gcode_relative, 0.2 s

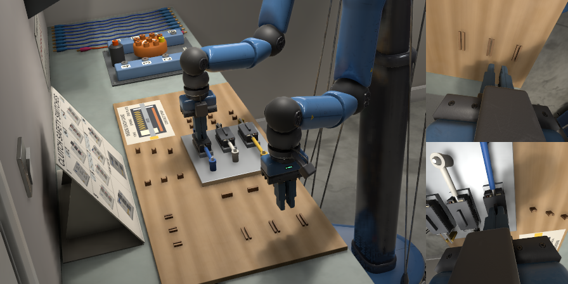R 474 27 76, 1 0 -100, 100 2 1, 5. L 378 441 95, 0 1 -100, -100 -3 0, 13. Base. Camera 754 1454 890, -18 -84 -50, -96 26 -8

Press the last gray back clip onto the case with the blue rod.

T1 G91 G1 X-0.1 Y0.0 Z-0.4 A0.0 B0.0 C0.0 S0.0
